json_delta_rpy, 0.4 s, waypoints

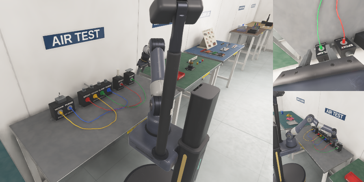R 539 -391 164, 31 0 -95, 1 100 1, 50. Base. Camera -366 724 800, 56 -66 -50, -75 -66 3

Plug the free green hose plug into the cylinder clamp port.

{"arm": {"position": {"x": -16.9, "y": -0.3, "z": 11.2}, "rotation": {"roll": 0.2, "pitch": 0.2, "yaw": 0.1}}}
